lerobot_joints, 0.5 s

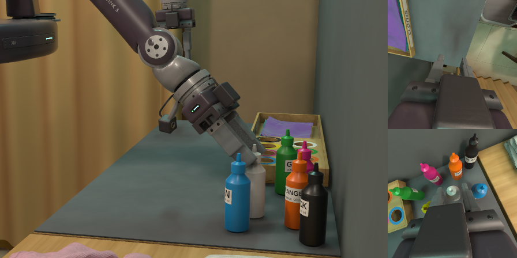R joints 11 38 76 20 -18 1 19, 654 -306 104, 69 -14 -71, -21 -98 -1, 43. L joints 18 18 26 107 4 25 -111, 410 295 200, 8 0 -100, -100 -1 -8, 40. Torso joints 816. Base. Camera 724 -1203 337, -17 96 -21, 98 18 1
{"right_j1.pos": 11.1, "right_j2.pos": 38.1, "right_j3.pos": 75.9, "right_j4.pos": 20.5, "right_j5.pos": -18.3, "right_j6.pos": 0.8, "right_j7.pos": 19.1, "right_grip.pos": 46, "left_j1.pos": 17.9, "left_j2.pos": 17.7, "left_j3.pos": 25.8, "left_j4.pos": 107.0, "left_j5.pos": 3.6, "left_j6.pos": 25.0, "left_j7.pos": -110.7, "left_grip.pos": 43, "t1.pos": 816.4, "forward.pos": 0.0, "left.pos": 0.0, "turn_left.pos": 0.0}

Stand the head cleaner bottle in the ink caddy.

{"right_j1.pos": 11.1, "right_j2.pos": 38.3, "right_j3.pos": 75.4, "right_j4.pos": 20.9, "right_j5.pos": -18.3, "right_j6.pos": 0.8, "right_j7.pos": 19.0, "right_grip.pos": 33, "left_j1.pos": 17.9, "left_j2.pos": 17.7, "left_j3.pos": 25.8, "left_j4.pos": 107.0, "left_j5.pos": 3.6, "left_j6.pos": 25.0, "left_j7.pos": -110.7, "left_grip.pos": 43, "t1.pos": 816.4, "forward.pos": 0.1, "left.pos": 0.2, "turn_left.pos": 0.0}
